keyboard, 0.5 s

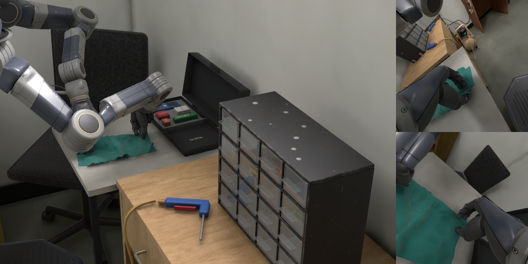R -186 994 1830, 0 100 0, -46 0 89, 19, tips 15 30 124, 24 63 126, 6 66 125, -10 40 64, -21 39 58. L -354 994 1743, 0 100 0, -46 0 89, 22, tips 15 -29 124, 24 -66 126, 7 -65 125, -10 -41 62, -22 -40 56. Base. Camera 996, 0 48 88, 100 0 0

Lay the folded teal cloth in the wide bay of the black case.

R> d2 r36 s3 z6 thumb 0 -3 0 index 0 3 0 middle 0 3 0 ring 0 0 2 L> d2 r37 s3 z4 thumb 0 2 0 index 0 -1 -1 middle 0 -2 0 ring 0 0 4 little -1 0 3
